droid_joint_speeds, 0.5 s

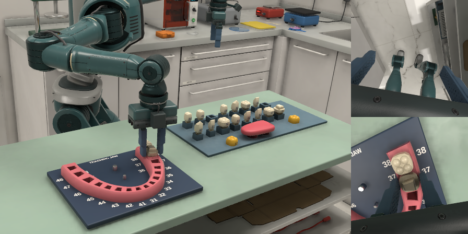R joints 97 120 -96 99 -94 90 -131, 188 -635 51, 0 -1 -100, 94 35 0, 34. L joints 98 32 -84 98 -82 99 -113, 454 112 159, 0 0 -100, 0 -100 0, 110. Torso joints 363. Base. Camera 156 -1612 560, 8 92 -39, 100 -7 5

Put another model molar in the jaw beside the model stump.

[0.05, -0.01, 0.10, 0.01, 0.00, 0.14, 0.03, 0.60, 0.00, 0.00, 0.00, 0.00, 0.00, 0.00, 0.00, 0.00, 0.001, 0.000, 0.000, 0.000]
